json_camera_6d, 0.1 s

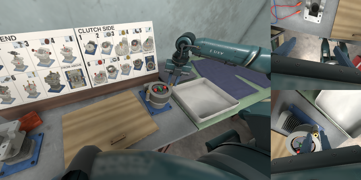R 195 -38 556, 0 71 70, 96 20 -20, 25. L -407 98 161, 0 71 70, 93 -26 27, 110. Base. Camera 1310, 0 -71 -70
{"right": {"position": [0.195, -0.038, 0.556], "rotation": [0.287, -0.675, 0.680, 0.958, 0.203, -0.203], "gripper": 0.025}, "left": {"position": [-0.407, 0.098, 0.161], "rotation": [-0.374, -0.651, 0.660, 0.927, -0.263, 0.267], "gripper": 0.110}, "base": [0.000, 0.000, 0.000]}

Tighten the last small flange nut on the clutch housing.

{"right": {"position": [0.194, -0.038, 0.556], "rotation": [-0.066, -0.703, 0.708, 0.998, -0.045, 0.049], "gripper": 0.000}, "left": {"position": [-0.407, 0.098, 0.161], "rotation": [-0.374, -0.651, 0.660, 0.927, -0.263, 0.267], "gripper": 0.110}, "base": [0.000, 0.000, 0.000]}
